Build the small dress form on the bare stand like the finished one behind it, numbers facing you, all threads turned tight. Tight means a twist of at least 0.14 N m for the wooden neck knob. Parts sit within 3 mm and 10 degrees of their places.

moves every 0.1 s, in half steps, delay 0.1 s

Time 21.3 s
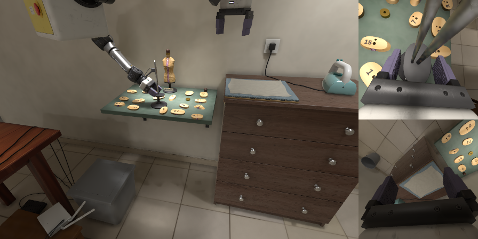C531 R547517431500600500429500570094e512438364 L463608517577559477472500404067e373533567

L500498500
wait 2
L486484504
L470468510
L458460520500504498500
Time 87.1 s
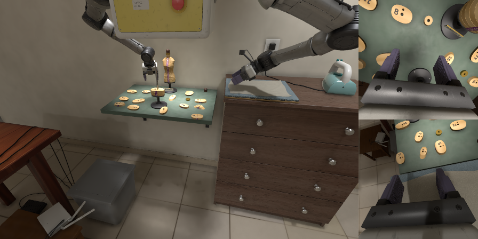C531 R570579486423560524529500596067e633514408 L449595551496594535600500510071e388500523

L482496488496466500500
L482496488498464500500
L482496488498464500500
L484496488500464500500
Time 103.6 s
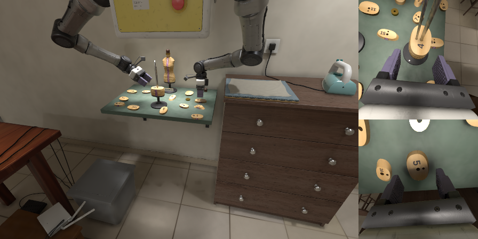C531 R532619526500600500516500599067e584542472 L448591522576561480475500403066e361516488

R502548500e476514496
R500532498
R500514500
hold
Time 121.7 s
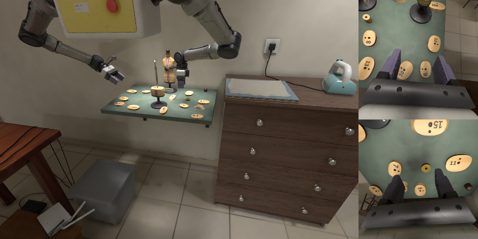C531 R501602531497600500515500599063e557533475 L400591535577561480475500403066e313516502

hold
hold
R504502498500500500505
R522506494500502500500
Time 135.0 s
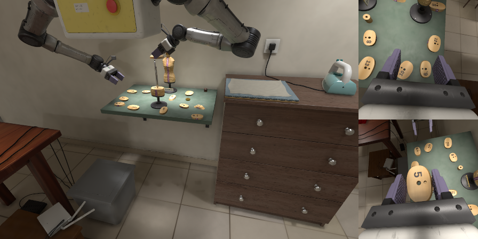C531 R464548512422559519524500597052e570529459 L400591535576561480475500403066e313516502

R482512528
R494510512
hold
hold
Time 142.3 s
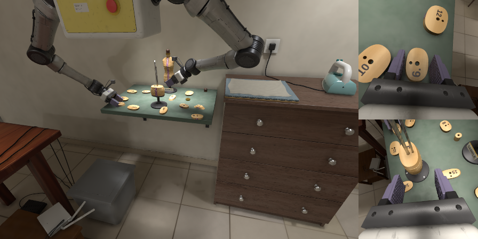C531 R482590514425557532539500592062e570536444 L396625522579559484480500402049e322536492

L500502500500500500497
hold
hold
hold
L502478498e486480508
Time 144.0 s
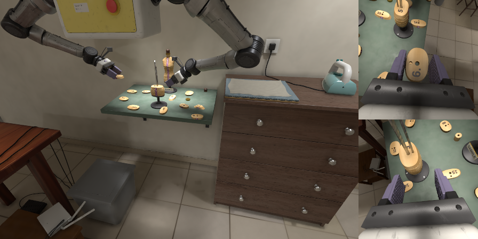C531 R482590514425557532539500592062e570536444 L408573508579559484479501402047e305504496

L574460456498504500500e526530530
L578454482500504500500e534540534
L576442508
L574436528500502500500
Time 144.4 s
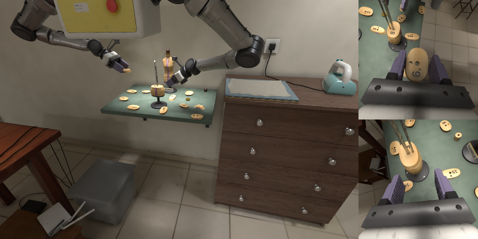C531 R482590514425558532539500592062e570535444 L424562502579559482477500403047e309508501

L574438532
L580446534500502498500
L584456536500504498500
L588474536e586534564
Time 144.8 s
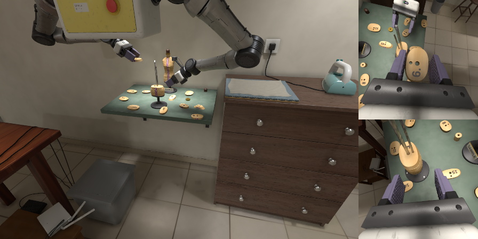C531 R482590514425557532540500592062e570535444 L441550508579558480475500403047e321516512

L588490534500502500500
L576504526
L562514520
L542516514500500500500
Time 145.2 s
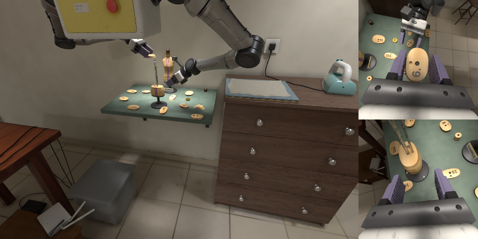C531 R482590514425558532540500592062e570536444 L459548515578559479474500404047e339524524

L524512508
L510508504
hold
hold
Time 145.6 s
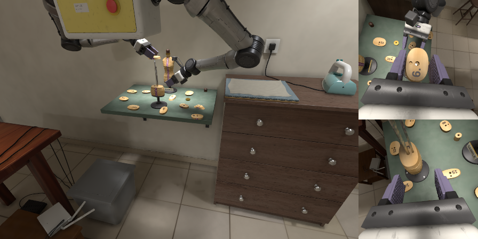C531 R482590514425558532539500592062e570536444 L463550516578559478474500404047e346527526

hold
L500504500
L500508500500502500500
L500512500
L500512502
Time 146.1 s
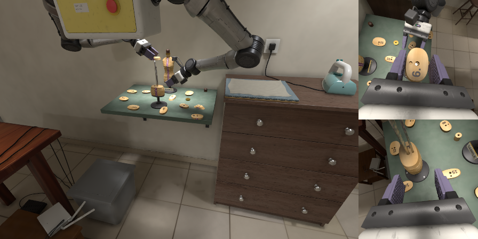C531 R482590514425558532539500592062e570536444 L463552516578559478473500404047e346527526

L500514500
L500512500
L500508500
hold
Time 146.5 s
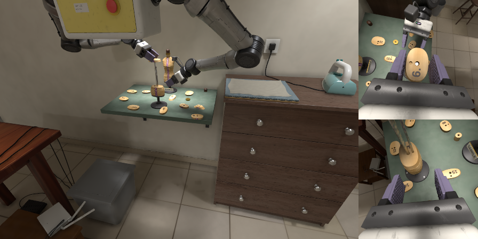C531 R482590514425558532539500592062e570536444 L463554516578559478473500404047e346528525

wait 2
L500502500
L500506500
L500512500
L500516500
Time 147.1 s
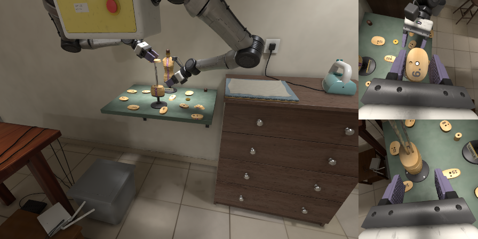C531 R482590514425557532539500592062e570536444 L463555516578559478473500404047e346529525

L500512500
hold
hold
hold
L500520500e500502498
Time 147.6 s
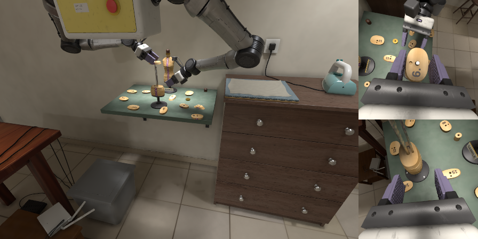C531 R482590514425557532539500592062e570536444 L464557516578558478473500404047e346529524

L500544500e502510492
L500566500e504520486
L500580500e506524482
L500590500e510526482
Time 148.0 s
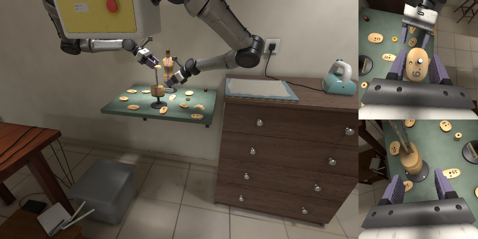C531 R482590514425557532539500592062e570536444 L464566517578559478473500404047e346532523

L500592500e512528482
L500582500e514526486
L500568500e512520488
L500548502e510514492
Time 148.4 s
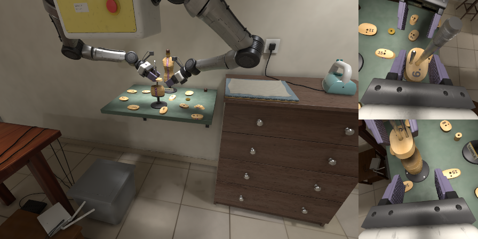C531 R482590514425558532539500592062e570536444 L464585516578558478473500404047e349537519

L500532500500498500511e506508494
L500516500
L500504500
hold
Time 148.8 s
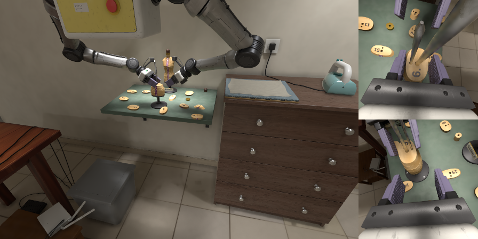C531 R482590514425557532539500592062e570535444 L464592517578558478473500404051e350539518

hold
hold
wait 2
L502498502
hold
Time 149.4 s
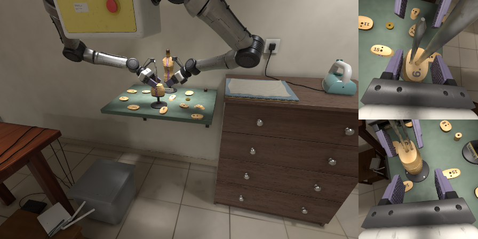C531 R482590514425557532539500592062e570535444 L464593516578558478473500404058e350539518

hold
hold
R514514496500506500497 L480492504
R530530492500510500496 L458484512
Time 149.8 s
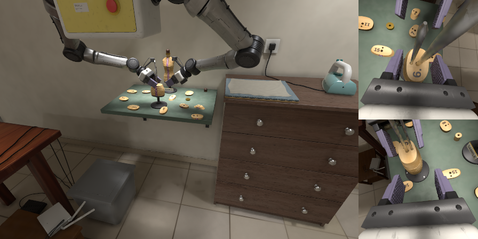C531 R482590514425557533540500592062e570535444 L463592517578558478473500404058e351539518

R546544484500516500500e512494472 L438478522502498502500
R558548482500522498500 L432478532502496504500
R566552482500526498500 L444486542500492504500
R560552484500526498500 L462496546500492504500
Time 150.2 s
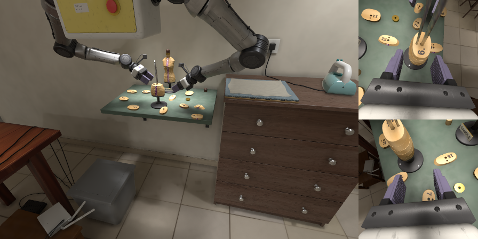C531 R493600511430558542552500585058e572534438 L450588523578560481476500403058e340533517

R550550488498524498500 L478502540500494504500
R536544494500518498500 L488504528500494504500
R520536496500510500500 L494504514
R508526498500506500500
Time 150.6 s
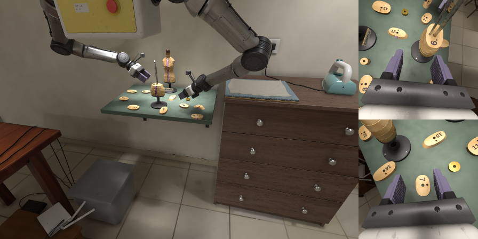C531 R503610508438559552565500576058e572535431 L446588530577562485481500402058e337530517

R502514500
L500500500
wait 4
L500502498
hold
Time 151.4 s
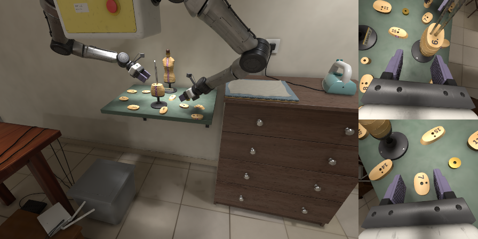C531 R503612508439559554566500575058e571537431 L446588530577562485481500402058e337530517

hold
hold
R496520504
R492540508500502500497
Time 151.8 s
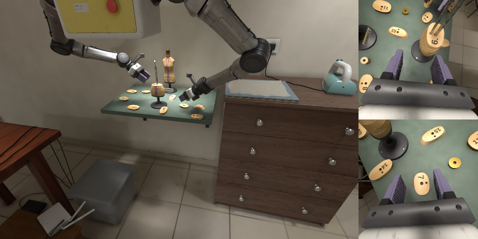C531 R503613509439559554566500575058e571537431 L446589530577562485481500402058e337530517

R490552506
R496552502500502500500
R502540498
R502526498
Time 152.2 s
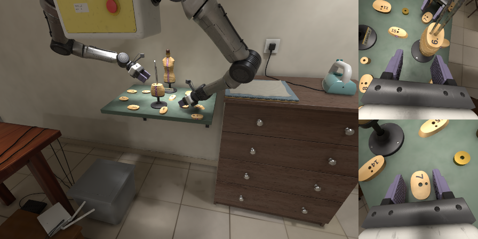C531 R502623509440559554567500574055e562546428 L446589530577562485481500402058e337530517

R502512500
hold
R500502502500500500497
hold
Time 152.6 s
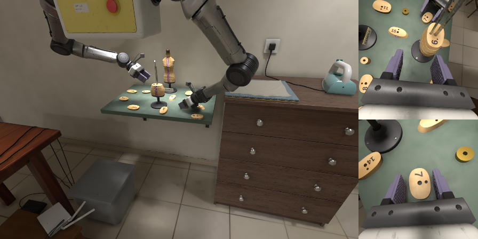C531 R502625509440559554567500574055e559549426 L446588530577562485481500402058e337530517

hold
hold
hold
R500502500500500500497
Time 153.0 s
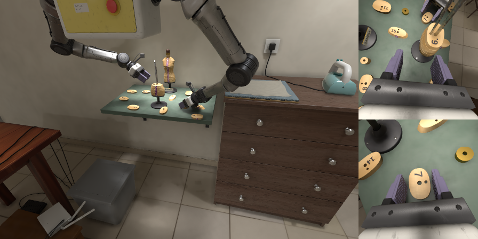C531 R502625509440558554567500574052e559549426 L446589530577562485481500402058e337530517

hold
R500502500500500500497
hold
R498502500500500500497
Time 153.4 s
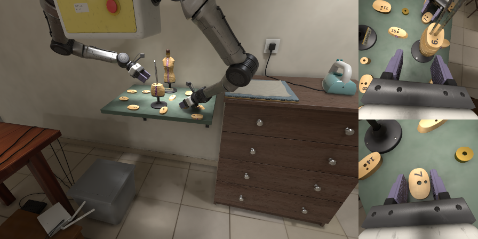C531 R502625509440558554567500574047e559549426 L446589530577562485481500402058e337530517

hold
R498502500500500500497
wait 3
R494478498498498498500
R486450496500494498500
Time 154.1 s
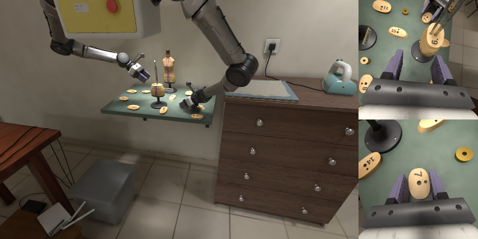C531 R502625510440558554567500574043e559549426 L446589530577562485481500402058e337530517

R480422494500488500500
R472406486500482502500e552440526
R472396486500480500500e540452502
R472392486500480500500
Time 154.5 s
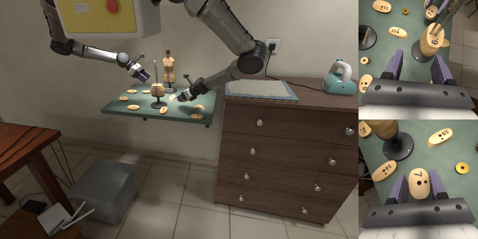C531 R498610508436559549561500580043e570537433 L446588530577562485481500402058e337530517

R476390494500480500500
R480390500500480500500
R480392504500482502500
R478392510500484502500
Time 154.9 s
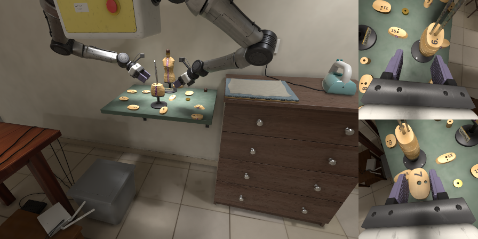C531 R493587506430559539548499588043e577529432 L446588530577562485481500402058e337530517

R474394518500486500500
R468398524500488500500e506480546
R458406528500488502497
R444414532500488502500
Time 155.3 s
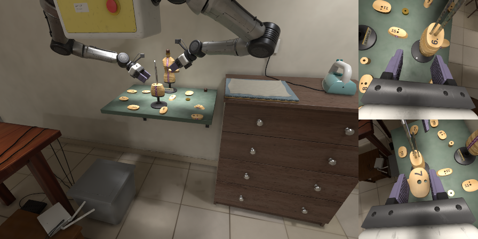C531 R487564510426559532539500592042e580524439 L446589530577562485481500402058e337530517

R426430528500488500500
R414450524500488500500
R416476516500490502500
R426496508500492502500
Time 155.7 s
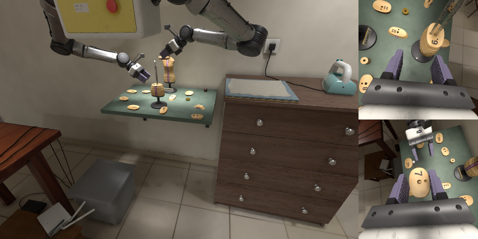C531 R473549516423559525530500595042e573528455 L446588530577562485481500402058e337530517

R450510504 L500500500
R470514502500498500500
R488510500500498500500
hold
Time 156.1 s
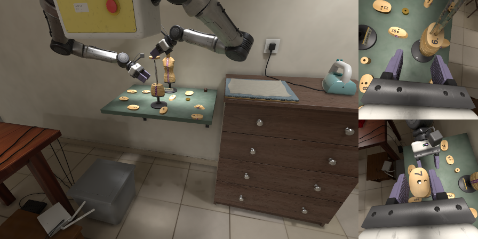C531 R461549517422559521526500596042e565534463 L446588530577562485481500402058e337530517

R500502500
hold
R500500500
R504498500
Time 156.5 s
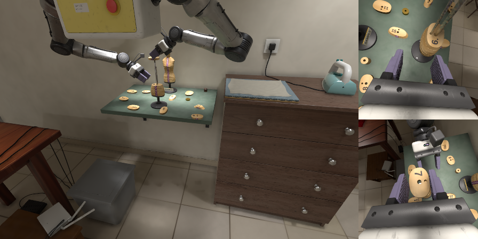C531 R460550517422559521526500597042e564534463 L446588530577562485481500402058e337530517

R506500498
R504506498
R500512500
R500514500e502498500
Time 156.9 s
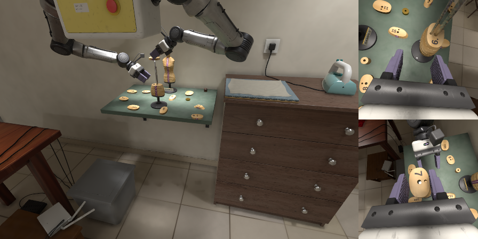C531 R461551517422559521526500597042e565534462 L446588530577562485481500402058e337530517

R500512500
hold
hold
hold
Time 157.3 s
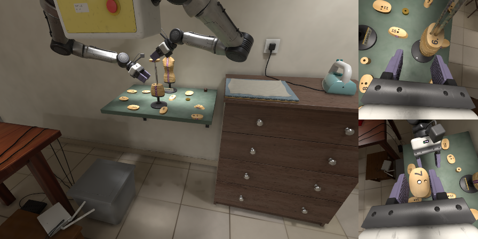C531 R461553517422559521526500597042e565534462 L446588530577562485481500402058e337530517

R500504500504498496500
R500506500506494492500
R500510500
R500514500
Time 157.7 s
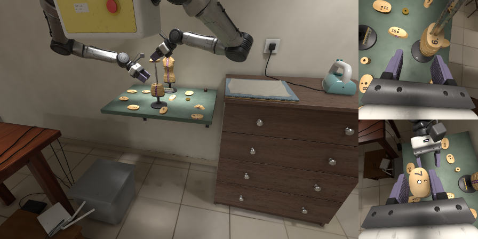C531 R461554517423560521524497597042e565534463 L446588530577562485481500402058e337530517

hold
hold
hold
hold
R500520500
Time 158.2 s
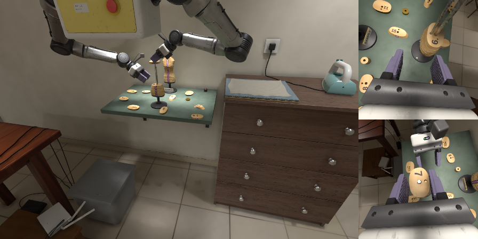C531 R461555517423561520523497597042e564534463 L446588530577562485481500402058e337530517

R500542500
R500562500
R500574500
R500582500
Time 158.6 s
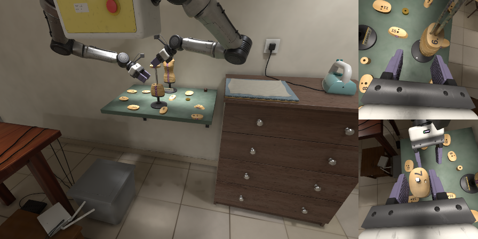C531 R461564517423561520523497597042e563537460 L446588530577562485481500402058e337530517

R500584500e486518488
R500576500
R500560500
R500544500
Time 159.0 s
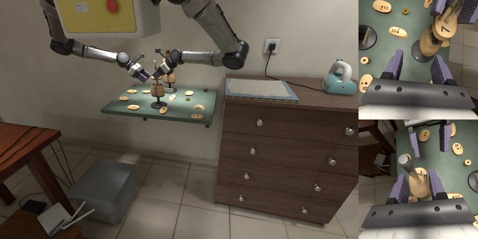C531 R461581517423561520523497597042e560541458 L446588530577562485481500402058e337530517

R500530500500500498511
R502514500
R502504500
hold
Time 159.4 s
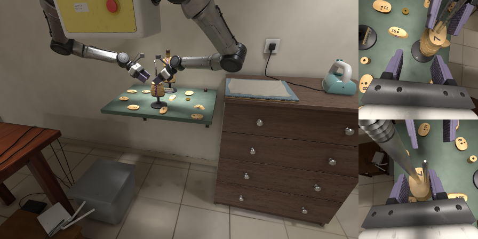C531 R461588517424561520523497597042e558543457 L446588530577562485481500402058e337530517

hold
hold
hold
hold
R518492496496500502500 L494512522
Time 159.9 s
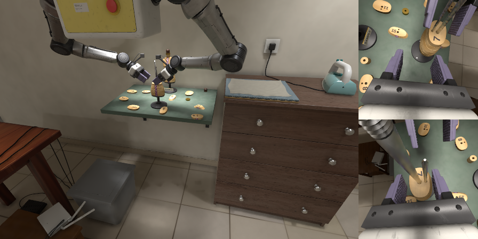C531 R461588517424561520523497597053e558543457 L446588530577562485481500402058e337530517

R542482490494502502500 L488524546500498496500
R566472488496508502500 L484536568500494492500
R576468486498514502500e558458458 L480544582498492490500
R580466486500520502500e558454450 L474546588498494492500
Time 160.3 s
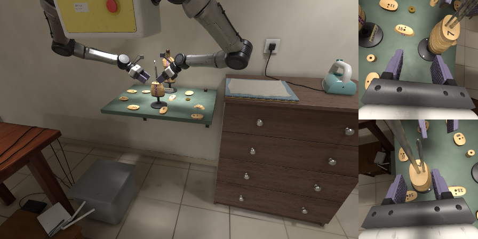C531 R469584515423561521526500597053e565539453 L444593539579560486483500402058e338532516

R580464492502524504500 L469544594500494496500
R570468494502524504500 L465542594502494500500
R556476494500520504500 L466540590502496504500
R540482496500514502500 L472538580
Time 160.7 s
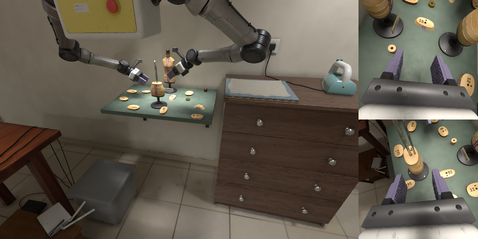C531 R486577513427559534542500591053e576529441 L437603559582557489487500401058e346539516

R526488500500510500500 L480534562500498502500
R512496500 L488532538500496502500
L494526518
L498516506
